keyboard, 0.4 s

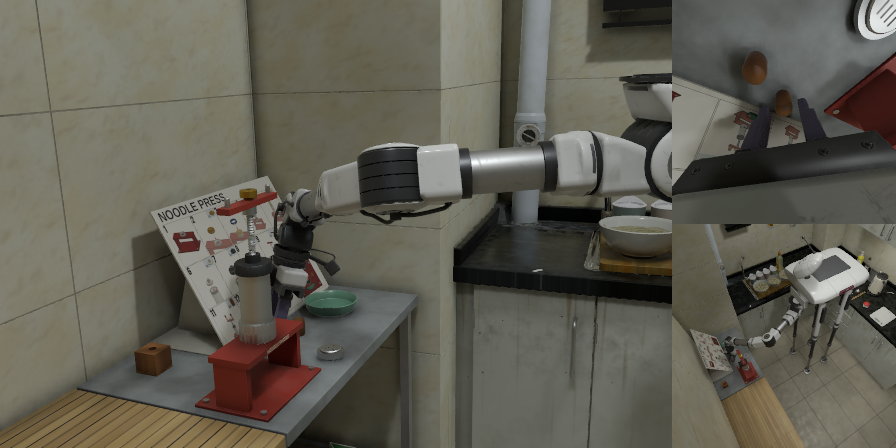R -135 464 1164, -28 96 -10, 35 1 -94, 38. Base. Camera 501, -1 23 97, 100 4 0

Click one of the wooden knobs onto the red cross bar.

> f9
